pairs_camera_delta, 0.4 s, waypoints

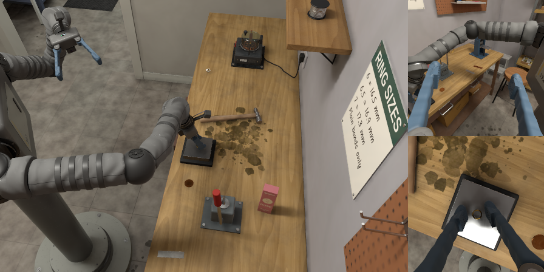R -19 25 1395, 33 48 81, 37 73 -58, 32. L -423 -230 1129, 47 80 -37, -88 43 -20, 124. Camera 1174, 1 -62 -78

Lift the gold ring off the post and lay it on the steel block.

R: position x=-17 y=-37 z=-57 rotation rx=-0.3 ry=-0.1 rz=+0.1 grip=+14 | L: position x=+0 y=+0 z=+0
